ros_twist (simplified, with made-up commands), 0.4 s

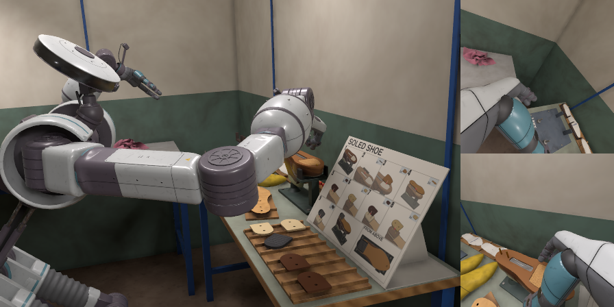R 833 37 215, -17 51 -84, 95 31 0, 55, tips 21 7 153, 21 109 155, 9 54 92. L 359 663 395, 77 -28 -58, -11 -94 31, 119, tips 21 14 152, 30 -130 154, 6 -130 154. Base. Camera 383 -1265 531, 15 96 -23, 98 -17 -6

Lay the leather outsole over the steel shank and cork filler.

right_twist: {linear: {x: -0.057, y: 0.019, z: 0.002}, angular: {x: -0.24, y: -0.13, z: 0.65}}
right_gripper: {position: 0.054}
right_thumb: {thumb_x: 0.000, thumb_y: 0.000, thumb_z: 0.000}
right_index: {index_x: 0.000, index_y: 0.000, index_z: 0.000}
right_middle: {middle_x: 0.000, middle_y: 0.000, middle_z: 0.000}
left_twist: {linear: {x: 0.000, y: 0.000, z: 0.000}, angular: {x: 0.00, y: 0.00, z: 0.00}}
left_gripper: {position: 0.119}
left_thumb: {thumb_x: 0.000, thumb_y: 0.000, thumb_z: 0.000}
left_index: {index_x: 0.000, index_y: 0.000, index_z: 0.000}
left_middle: {middle_x: 0.000, middle_y: 0.000, middle_z: 0.000}
cmd_vel: {linear: {x: 0.000, y: 0.000}, angular: {z: 0.000}}
